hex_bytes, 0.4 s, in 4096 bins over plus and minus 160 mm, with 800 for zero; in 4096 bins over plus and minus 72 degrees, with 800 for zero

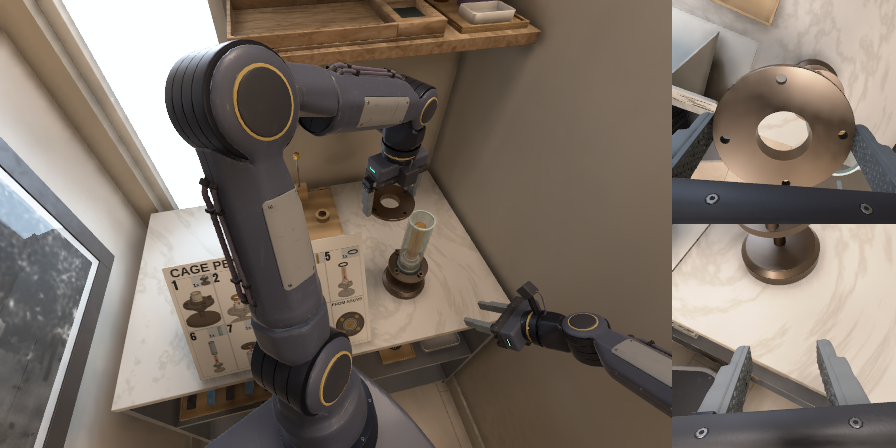R 331 704 313, -48 71 52, 73 0 68, 50. L 115 484 471, -1 100 0, 87 0 49, 105. Base. Head 54 50. Camera 1541, 0 77 64, 100 0 0

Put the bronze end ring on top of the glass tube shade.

7FD8058008008008008B558EAE28E180180E819129800800800800800
